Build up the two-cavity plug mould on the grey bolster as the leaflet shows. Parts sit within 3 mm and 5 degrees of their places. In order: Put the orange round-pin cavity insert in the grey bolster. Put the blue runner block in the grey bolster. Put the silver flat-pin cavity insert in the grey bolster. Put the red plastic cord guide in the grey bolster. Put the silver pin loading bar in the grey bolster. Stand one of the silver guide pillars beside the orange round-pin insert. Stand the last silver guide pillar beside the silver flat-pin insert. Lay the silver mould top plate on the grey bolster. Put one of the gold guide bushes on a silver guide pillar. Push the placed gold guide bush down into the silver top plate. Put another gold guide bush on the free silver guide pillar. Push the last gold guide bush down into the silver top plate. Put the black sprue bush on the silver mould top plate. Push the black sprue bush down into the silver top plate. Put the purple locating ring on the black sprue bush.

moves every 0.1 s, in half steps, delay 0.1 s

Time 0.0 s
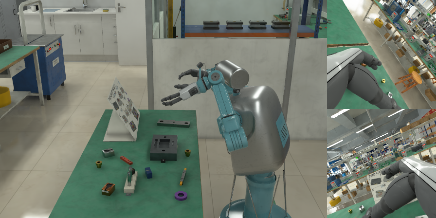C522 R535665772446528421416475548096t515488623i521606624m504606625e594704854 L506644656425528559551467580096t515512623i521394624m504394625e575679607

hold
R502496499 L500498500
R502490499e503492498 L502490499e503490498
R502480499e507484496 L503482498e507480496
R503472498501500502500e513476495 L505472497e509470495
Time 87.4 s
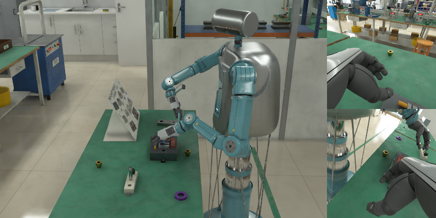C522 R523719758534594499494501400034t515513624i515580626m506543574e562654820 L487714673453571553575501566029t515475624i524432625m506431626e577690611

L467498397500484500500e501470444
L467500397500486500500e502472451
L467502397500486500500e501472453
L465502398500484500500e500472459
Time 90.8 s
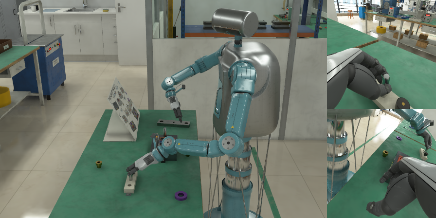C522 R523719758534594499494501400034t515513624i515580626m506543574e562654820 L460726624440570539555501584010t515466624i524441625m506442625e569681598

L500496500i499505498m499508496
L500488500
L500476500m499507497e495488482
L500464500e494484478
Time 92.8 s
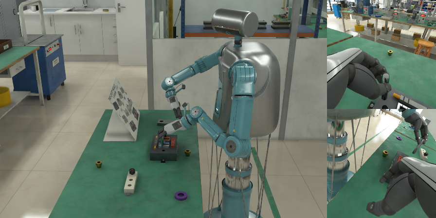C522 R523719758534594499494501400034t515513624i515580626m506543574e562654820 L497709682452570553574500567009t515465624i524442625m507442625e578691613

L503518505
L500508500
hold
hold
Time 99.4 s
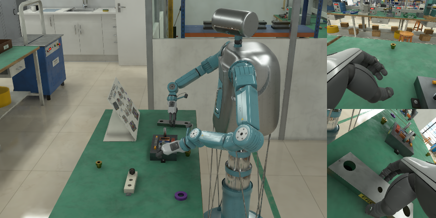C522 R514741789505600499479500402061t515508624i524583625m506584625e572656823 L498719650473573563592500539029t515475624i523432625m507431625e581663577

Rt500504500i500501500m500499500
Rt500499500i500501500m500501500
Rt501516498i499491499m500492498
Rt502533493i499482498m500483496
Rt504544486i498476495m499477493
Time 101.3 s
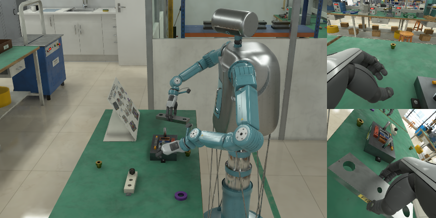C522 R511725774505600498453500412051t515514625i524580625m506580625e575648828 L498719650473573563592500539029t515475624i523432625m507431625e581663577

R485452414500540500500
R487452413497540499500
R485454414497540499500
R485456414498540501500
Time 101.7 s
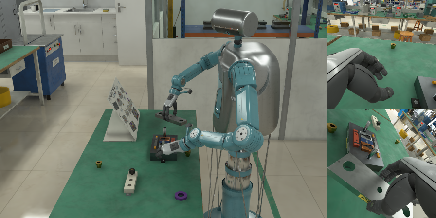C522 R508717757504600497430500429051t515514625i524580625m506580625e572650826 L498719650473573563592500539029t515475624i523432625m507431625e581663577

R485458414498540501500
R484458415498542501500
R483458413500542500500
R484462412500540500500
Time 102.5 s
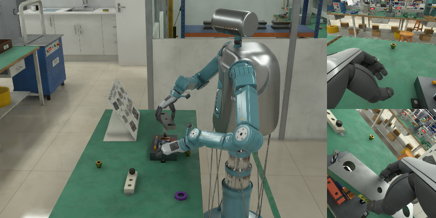C522 R501706723502600494403500476051t515514625i524580625m506580625e554674797 L498719650473573563592500539029t515475624i523432625m507431625e581663577

R487498420501536502500
R491514432501534502500
R496520461500522500500e496512449
R499514487e502504487
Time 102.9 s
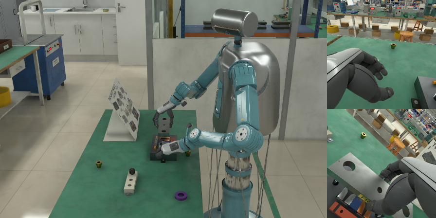C522 R498708705500600495400501505051t516514625i524580625m506580625e548680775 L498720650473573563592500539029t515475624i523432625m507431625e581663577

R499504503e503500505
R501494502e500500504
Re498498504
hold
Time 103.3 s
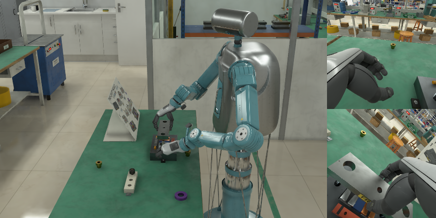C522 R498711705500600494400500506051t516514625i524580625m506580625e549681773 L498720650473573563592500539029t515475624i523432625m507431625e581663577

hold
R502498499500498500500
R502504496502498499500
R502508496
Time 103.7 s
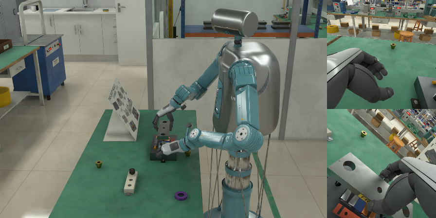C522 R498712705500600495400501505051t516514625i524580625m506580625e549681773 L498720650473573563592500539029t515475624i523432625m507431625e581663577

R501506497
R500510500
R501512502
R501516502
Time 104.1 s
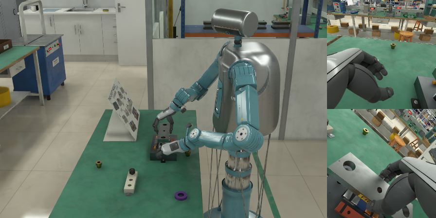C522 R498716704501600495400501505051t516514625i524580625m506580625e550682772 L498720650473573563592500539029t515475624i523432625m507431625e581663577

R502518499
R502522499
R502520499e504502502
R500516500e502500503
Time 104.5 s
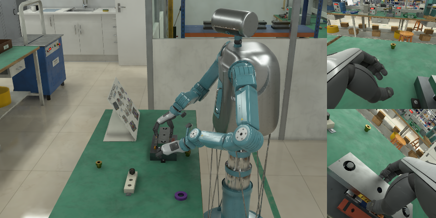C522 R498722704501600495400501505051t516514625i524580625m506580625e552683773 L498720650473573563592500539029t515475624i523432625m507431625e581663577

R500510500e501500502
R500506500e501502502
R500502500e501502502
Re501500502
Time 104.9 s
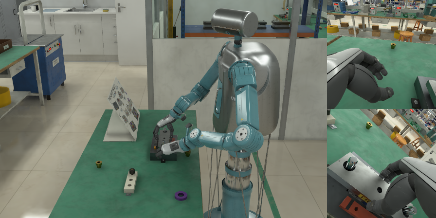C522 R498726704501600495400501505051t516514625i524580625m506580625e553683773 L498720650473573563592500539029t515475624i523432625m507431625e581663577

hold
hold
hold
R502504499t501524495i499487498m500488497 L506476490
Rt500499500i500499500m500499500 L510454478
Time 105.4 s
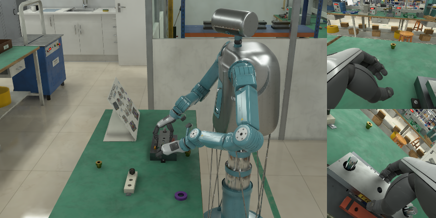C522 R498726704501600495400501505051t516514625i524580625m506580625e553684773 L498719650473573563592500539029t515475624i523432625m507431625e581663577

R503504501i500501500m500501500 L517442461e500422456
Rt500499500i500502500m500502500 L521446449
Rt500499500i500502500m500502500 L521468451
Rt500499500i500503500m500503500 L516492463
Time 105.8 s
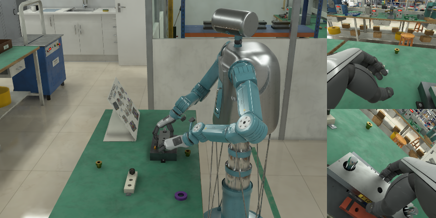C522 R498727704500600495400501505057t515511624i524582625m506582625e553684773 L502708641473573563592500539029t515475624i523432625m507431625e581649570

R501500502t500492500i500509500m500508500 L509502479
R500492500t500491500i500511500m500511500
R500478500t500494500i500507500m500508500
R500464500i500501500m500502500
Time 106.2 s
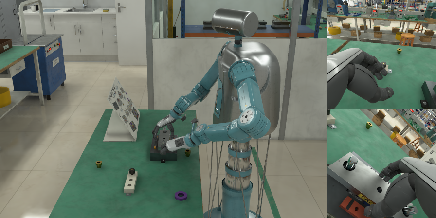C522 R498726704501600495400501505074t515503625i524592625m506592626e553684773 L504708637473573563592500539029t515475624i523432625m507431625e582642567

R499444503t500501500i500497500m500498500
R500430504m500497500e475482505
R499434505
R499452505
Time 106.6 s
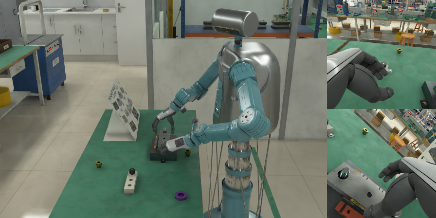C522 R498714705500600495400501505072t515503625i524590625m506591626e550682773 L504708637473573563592500539029t515475624i523432625m507431625e582642567

R499476503
R500492500
hold
hold
hold
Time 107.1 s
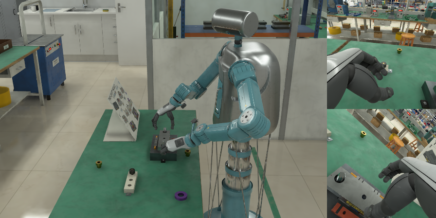C522 R498709705501600495400501505072t515503625i524590625m506590626e548680773 L504708637473573563592500539029t515475624i523432625m507431625e582642567

B502499496
B505497484
B509493468
B512489453
L499500503 B515486442
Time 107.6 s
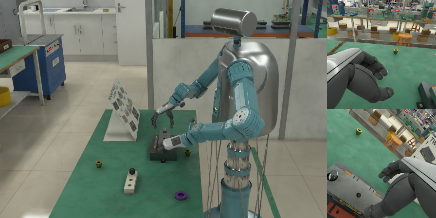C522 R497709711500600495401501510072t515503625i524590625m506590626e549680777 L499708643476573565594500535029t515475624i523432625m507431625e574642570

B517485434
B518484432
B517485434
B515487442
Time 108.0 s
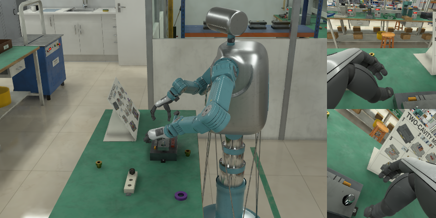C522 R494709738499600495404501529072t515503625i524590625m506590626e559680792 L484708670489573568599500516029t515475624i523432625m507431625e544642584

B512489453
B509492467
B504497484
hold
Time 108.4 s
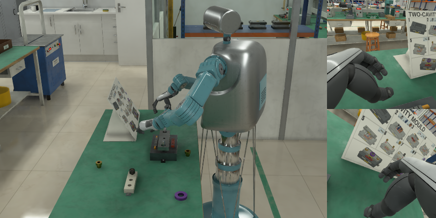C522 R496709759499600495409501543072t515503625i524590625m506590626e568680803 L476708694499573569600500501029t515475624i523432625m507431625e522642599

hold
hold
hold
hold
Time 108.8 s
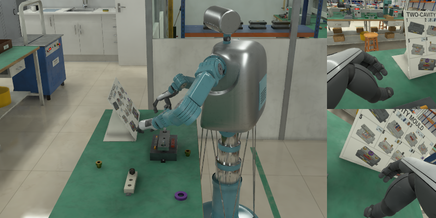C522 R497709759499600495410501543072t515503625i524590625m506590626e568680803 L476708694499573569600500501029t515475624i523432625m507431625e522642599

hold
R509490479498484501500i500499500m500499500
R517484461497470502500t500506500i500493500m500493500
R523486448494462501500t500511500i500488500m500488500
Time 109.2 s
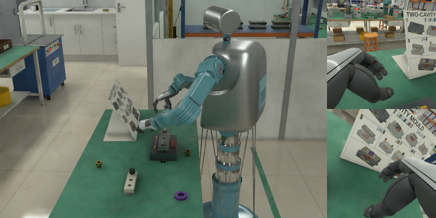C522 R497709759499600495409501542072t515503625i524590625m506590626e568680803 L475708694499573569600500501029t515475624i523432625m507431625e521642600

R522494441494462501500t500511500i500488500m500488500
R523500439494460501500t500509500i500495500m500495500
R524504440494460501500t500503500i500497500m500497500
R525506442493462499500t500502500
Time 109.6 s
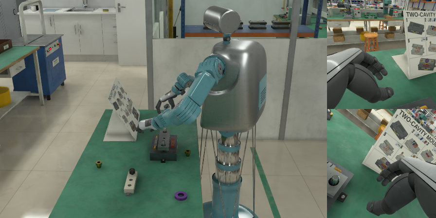C522 R502707746499600491401501513048t515515625i524578625m506578626e569680804 L475708694499573569600500501029t515475624i523432625m507431625e521642600

R524506440493462499500t500504499i500496499m500495499
R524508440493460499500t500501500i500499500m500499500e493496499
R522510441493460499500e488494500
R523510443492462498500
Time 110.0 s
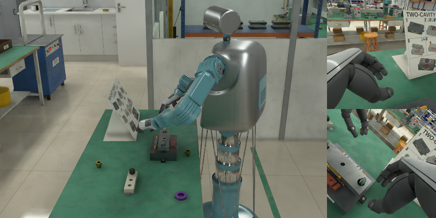C522 R507708733503599487401501484042t516518624i524575625m506575625e568680803 L475708694499573569600500501029t515475624i523432625m507431625e521642600

R523510443494462497500m500501500
R523512443494462497500
R522514441494460497500
R522516441494460497500
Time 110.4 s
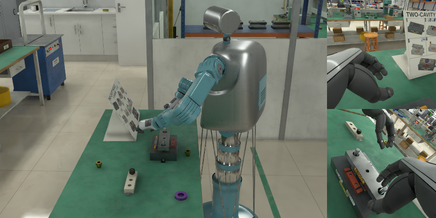C522 R512711721509598484410501457044t515517625i524576625m506576625e565679801 L475708694499573569600500501029t515475624i523432625m507431625e521642600

R523516443494462497500
R523518443494462497500
R523520443495462496500
R521522444495462496500
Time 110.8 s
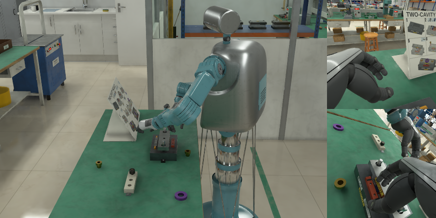C522 R517714709516597483425501433044t515517625i524576625m506576625e561678797 L475708694499573569600500501029t515475624i523432625m507431625e521642600

R522524446495462496500
R523528448495460496500
R522532450497460495500
R520538459497462495500
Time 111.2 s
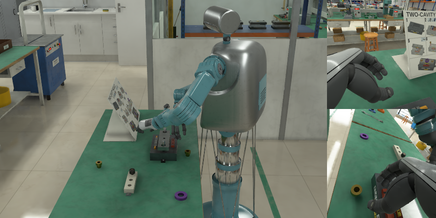C522 R522719697523596486447500415044t515517625i524576625m506576625e556677789 L475708694499573569600500501029t515475624i523432625m507431625e521642600

R516540468497466495500
R511528482498480497500
R505510493
hold
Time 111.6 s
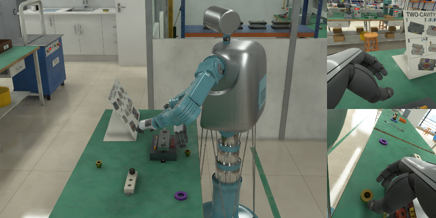C522 R525726691530595490468500405044t515517625i524576625m506576625e553676780 L475708694499573569600500501029t515475624i523432625m507431625e521642600

hold
hold
R506524499500498500500
R512546498
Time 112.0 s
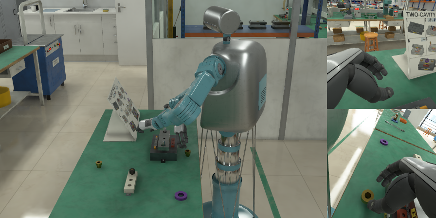C522 R526727690529595490468500405044t515517625i524576625m506576625e553676780 L475708694499573569600500501029t515475624i523432625m507431625e521642600

R516554496
R513546495499500503500
R510528497
hold
